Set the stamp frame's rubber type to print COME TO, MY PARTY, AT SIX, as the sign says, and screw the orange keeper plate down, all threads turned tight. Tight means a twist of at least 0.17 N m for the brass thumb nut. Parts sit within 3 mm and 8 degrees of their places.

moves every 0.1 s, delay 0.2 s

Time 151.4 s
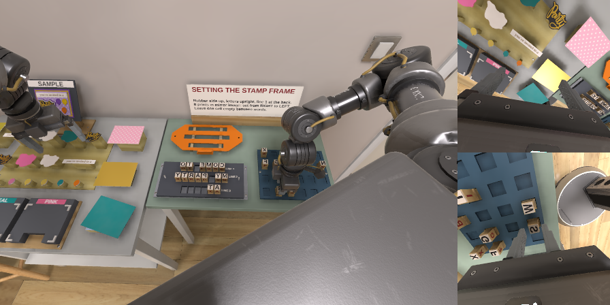C556 R542670326500600500495500400033e593572347 L367630348500600500593500537110e393548291 E472555

hold
hold
R500499500500500500467
hold
hold
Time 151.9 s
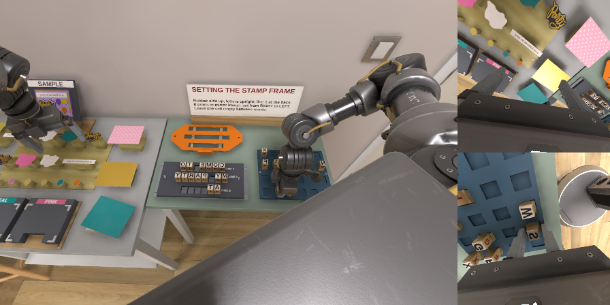C556 R542673326500600500495500400033e593574346 L367630348500600500593500537110e393548291 E472555

hold
hold
hold
hold
hold
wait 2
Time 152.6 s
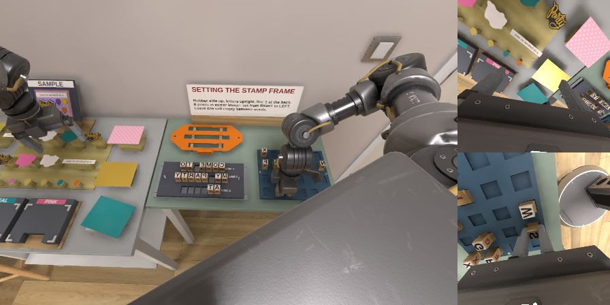C556 R542673326500600500495500400020e593574346 L367630348500600500593500537110e393548290 E472555

R499490500
R498477500500499500500
R492463500500494500500
R484458500500486499500
R472470500500470499500
R463488500499456499500e450488521
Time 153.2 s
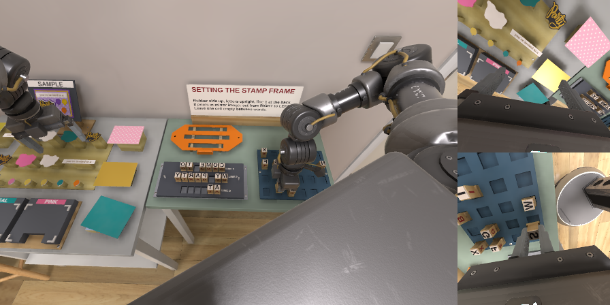C556 R540663326499600500500500400020e592569348 L367630348500600500593500537110e393548290 E472555

R457500501499448500500e445493518
R457503502500447500500e446496514
R458503500500447500500
R457502500500447501500
R457502500500447501500
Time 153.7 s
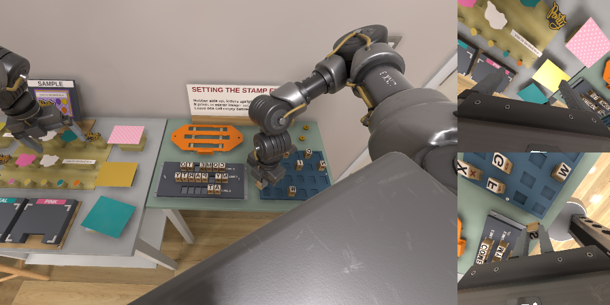C556 R520658327501600500577499436020e565564357 L367630348500600500593500537110e393548290 E472555

R457502500500447500500
R457502501500447500500e456498500
R457502501500446501500e457495498
R458502501500446501500
R457502500500447501500
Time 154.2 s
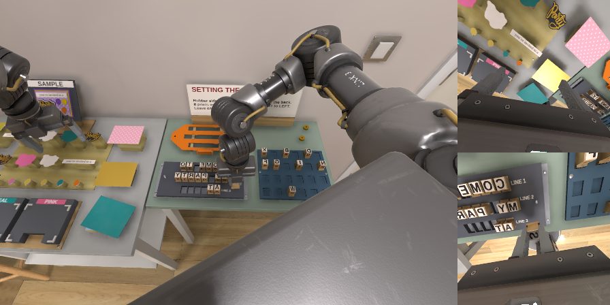C556 R500659328501600500599499513020e547565358 L367630348500600500593500537110e393548290 E472555

R457502501500447500500
R457502501500446500500
R459502501500448501500
R462502500500453501500
R473501500500465500500
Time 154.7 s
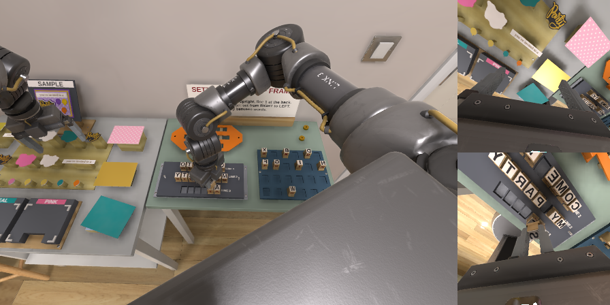C556 R477661328501600500542500591020e523563355 L367630348500600500593500537110e393548290 E472555

R483500500500478500500
R492500500500488501500
R496500500500493501500
R498500501
R499500501500499500500
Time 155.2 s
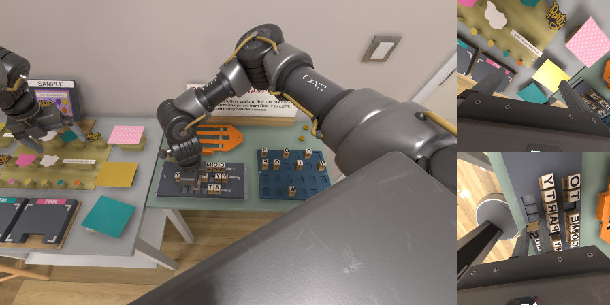C556 R468661329500600500505500600020e515562352 L367630348500600500593500537110e393548291 E472555

hold
hold
hold
R500509499
R500519499
R500522499
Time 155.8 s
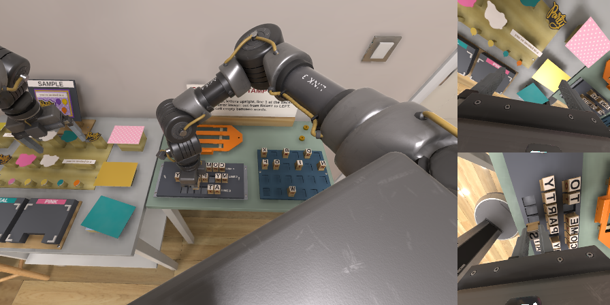C556 R468661329500600500504500600020e515562352 L367630348500600500593500537110e393548291 E472555

R500517500
R500513500
R500510499
R500508500
R500508500
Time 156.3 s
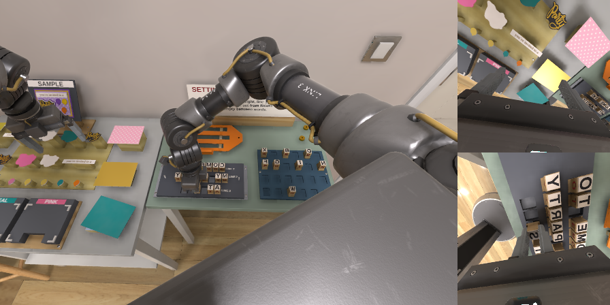C556 R468670329500600500505500600020e515568351 L367630348500600500593500537110e393548290 E472555

hold
hold
hold
R501501499500500500513
hold
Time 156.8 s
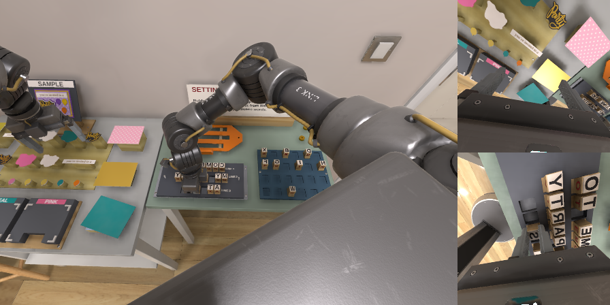C556 R468672329500600500505500600020e514570350 L367630348500600500593500537110e393548291 E472555

hold
hold
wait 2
R500489500
R503479501
R519474506
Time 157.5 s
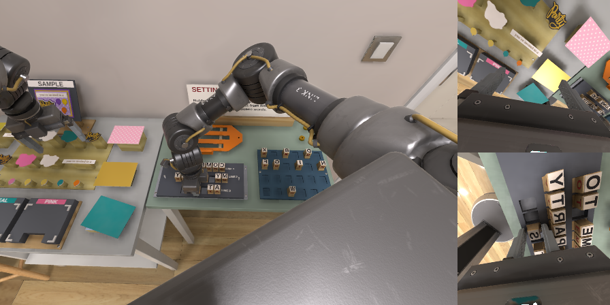C556 R468672329500600500505500600033e514569351 L367630348500600500593500537110e393548291 E472555

R538477510
R557486516
R567496518
R571502519
R571502518
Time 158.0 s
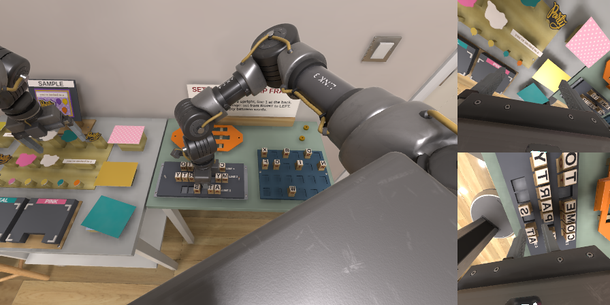C556 R481663332500600500505500600033e528563356 L368630348500600500593500537110e393548291 E472555

R570502518e573493502
R570501518e573491496
R571502518
R571502519
R571502519
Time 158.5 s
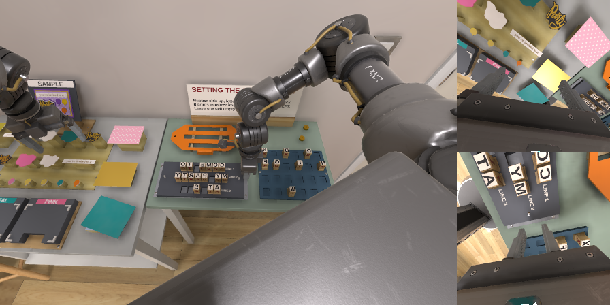C556 R516663341500600500504500600033e564560358 L367630348500600500593500537110e393548291 E472555

R569502518
R566502517e563498468
R561501516
R547501512
R530500508
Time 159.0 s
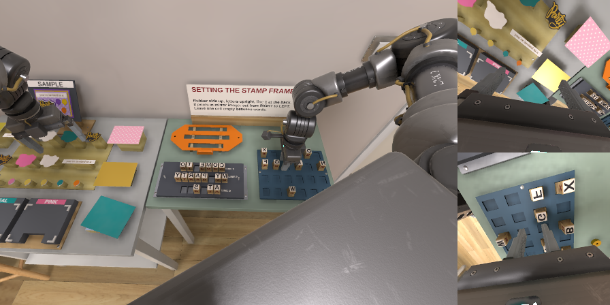C556 R550665349500600500504500600033e599558346 L367630348500600500593500537110e393548290 E472555

R514500504
R506500503
R501500501
hold
hold
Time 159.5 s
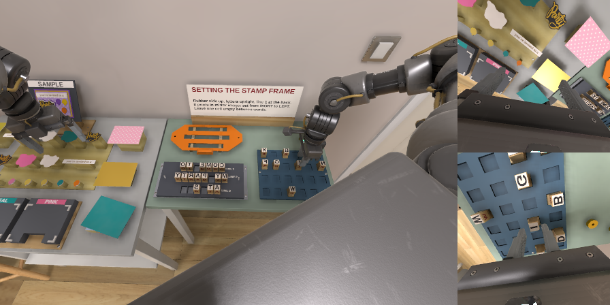C556 R565665353500600500504500600033e611557338 L367630348500600500593500537110e393548290 E472555

R500510499
R500519499
R500521500
R499515500
R500509500
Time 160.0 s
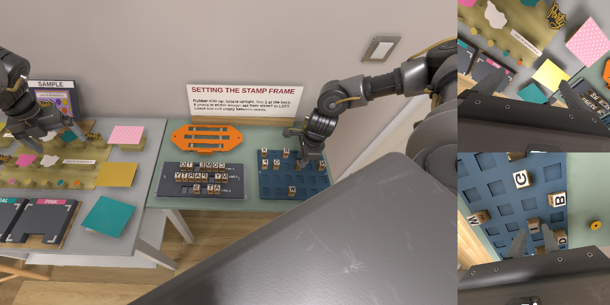C556 R565670353500600500504500600033e609560339 L367630348500600500593500537110e393548291 E472555

hold
hold
R500499500500500500467
hold
hold
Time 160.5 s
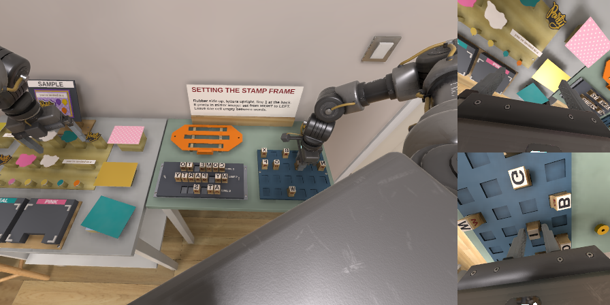C556 R565673353500600500504500600033e608561340 L367630348500600500593500537110e393548291 E472555

hold
hold
hold
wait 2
R500490500
R498478499
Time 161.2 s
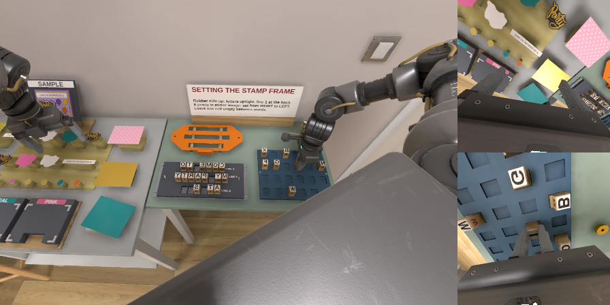C556 R565673353500600500505500600020e608561340 L367630348500600500593500537110e393548290 E472555

R491463497
R480457495
R460469490e476489518
R442488486e453497532
R431501484
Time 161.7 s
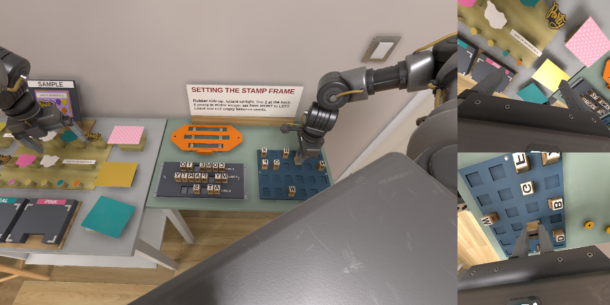C556 R560659352500600500505500600020e610556339 L367630348500600500593500537110e393548291 E472555

R429503484
R431503482
R432503481
R432502482e425507516
R431503482e423506510
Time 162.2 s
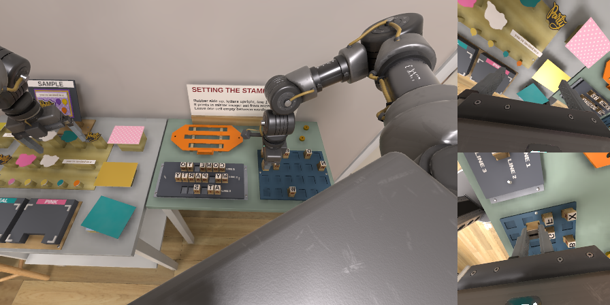C556 R524659343500600500505500600020e574559356 L367630348500600500593500537110e393548290 E472555

R431502484
R431503483
R431502483
R432502482
R435502483
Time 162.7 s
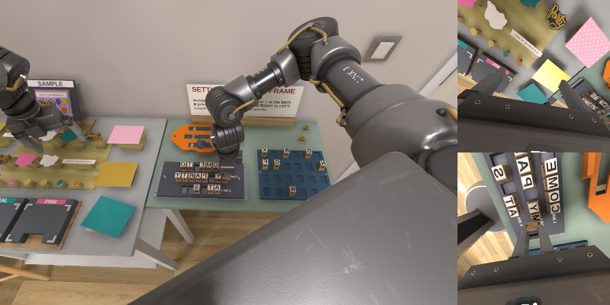C556 R493660336501600500505500600020e544561359 L367630348500600500593500537110e393548290 E472555

R442502485
R457502489
R473501493
R487500497
R494499499
